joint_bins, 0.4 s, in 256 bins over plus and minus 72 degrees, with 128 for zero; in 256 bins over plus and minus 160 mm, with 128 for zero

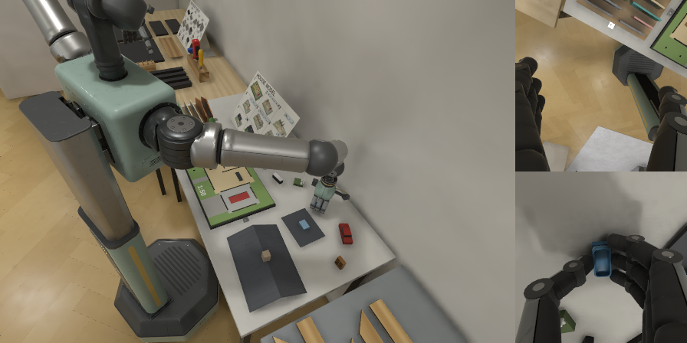R joints 86 52 -123 72 -55 8 -81, 544 -461 2, 0 0 -100, -97 -25 0, 15, tips 0 -16 144, 23 15 146, 0 17 147, -23 16 146. L joints 9 136 3 122 -72 45 -143, 363 426 426, 0 0 -100, 0 -100 0, 126, tips 0 76 145, 23 -74 147, 0 -74 147, -23 -74 147. Torso joints 804. Base. Camera -227 -714 995, 53 42 -73, 67 -74 7

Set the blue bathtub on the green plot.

133 130 129 138 124 125 129 1 128 128 128 128 128 128 128 128 128 128 128 128 128 128 128 128 128 128 128 255 128 128 128 128 128 128 128 128 128 128 128 128 128 128 128 128
